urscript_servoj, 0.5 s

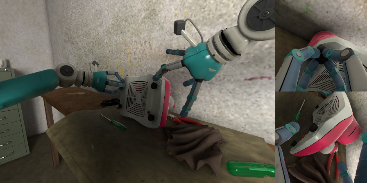R joints 91 10 -69 75 76 -35 112, 474 250 186, 18 83 -53, 92 -34 -20, 92, tips 0 -53 123, 92 0 112, 0 53 123, -96 0 108. L joints -5 55 20 104 90 -31 144, 512 517 143, 94 -27 -22, 19 -11 97, 14, tips 0 13 123, 11 0 122, 0 -15 123, -17 0 122. Torso joints 312. Head 44 12. Camera 146 65 234, 70 68 -21, 69 -72 0
servoj([1.5885, 0.1698, -1.2117, 1.3050, 1.3298, -0.6068, 1.9478]) # right
rq_move(68) # right
set_thumb([0.000, -0.053, 0.123]) # right
set_index([0.092, 0.000, 0.112]) # right
set_middle([0.000, 0.053, 0.123]) # right
set_ring([-0.096, 0.000, 0.108]) # right
servoj([-0.0869, 0.9540, 0.3467, 1.8132, 1.5753, -0.5479, 2.5152]) # left
rq_move(227) # left
set_thumb([0.000, 0.013, 0.123]) # left
set_index([0.011, 0.000, 0.122]) # left
set_middle([0.000, -0.015, 0.123]) # left
set_ring([-0.017, 0.000, 0.122]) # left
set_torso([0.312])
set_head([0.7681, 0.2108])

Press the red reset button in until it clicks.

servoj([1.6011, 0.4091, -1.1709, 1.6352, 1.3019, -0.6841, 2.1047]) # right
set_index([0.097, 0.000, 0.108]) # right
set_middle([0.000, 0.052, 0.123]) # right
set_ring([-0.096, 0.000, 0.109]) # right
servoj([-0.0860, 0.9578, 0.3454, 1.8141, 1.5722, -0.5499, 2.5227]) # left
rq_move(254) # left
set_thumb([0.000, -0.002, 0.115]) # left
set_index([-0.009, 0.001, 0.109]) # left
set_middle([0.000, 0.008, 0.109]) # left
set_ring([0.003, 0.001, 0.111]) # left
set_torso([0.311])
set_head([0.7666, 0.2122])
